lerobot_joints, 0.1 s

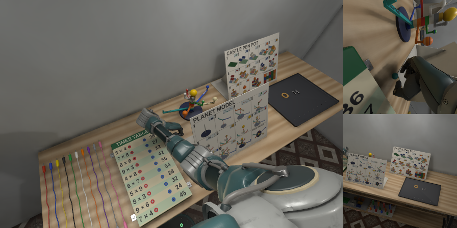R joints 27 5 -22 54 -22 -108 76, 456 -228 21, -57 -9 -81, 25 -97 -6, 14, tips 17 26 106, 17 67 107, 6 43 75, -10 40 66, -21 39 60. Torso joints 838. Base. Head -26 54. Camera 119 -35 790, 53 -26 -81, -44 -90 0
{"j1.pos": 26.7, "j2.pos": 4.8, "j3.pos": -22.1, "j4.pos": 53.8, "j5.pos": -21.6, "j6.pos": -108.2, "j7.pos": 75.7, "grip.pos": 15, "thumb_x.pos": 16.9, "thumb_y.pos": 26.3, "thumb_z.pos": 106.1, "index_x.pos": 17.4, "index_y.pos": 67.3, "index_z.pos": 107.3, "middle_x.pos": 6.2, "middle_y.pos": 43.4, "middle_z.pos": 74.7, "ring_x.pos": -9.8, "ring_y.pos": 40.2, "ring_z.pos": 66.1, "little_x.pos": -21.5, "little_y.pos": 39.3, "little_z.pos": 59.9, "t1.pos": 837.9, "forward.pos": 0.0, "left.pos": 0.0, "turn_left.pos": 0.0, "pan.pos": -25.9, "tilt.pos": 54.0}

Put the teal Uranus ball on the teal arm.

{"j1.pos": 27.1, "j2.pos": 4.5, "j3.pos": -22.1, "j4.pos": 51.8, "j5.pos": -21.6, "j6.pos": -106.7, "j7.pos": 76.3, "grip.pos": 15, "thumb_x.pos": 16.7, "thumb_y.pos": 26.2, "thumb_z.pos": 106.1, "index_x.pos": 17.2, "index_y.pos": 67.5, "index_z.pos": 106.8, "middle_x.pos": 6.2, "middle_y.pos": 43.5, "middle_z.pos": 74.8, "ring_x.pos": -9.8, "ring_y.pos": 40.4, "ring_z.pos": 66.7, "little_x.pos": -21.2, "little_y.pos": 39.1, "little_z.pos": 60.2, "t1.pos": 837.9, "forward.pos": 0.0, "left.pos": -0.2, "turn_left.pos": 0.0, "pan.pos": -25.8, "tilt.pos": 54.0}
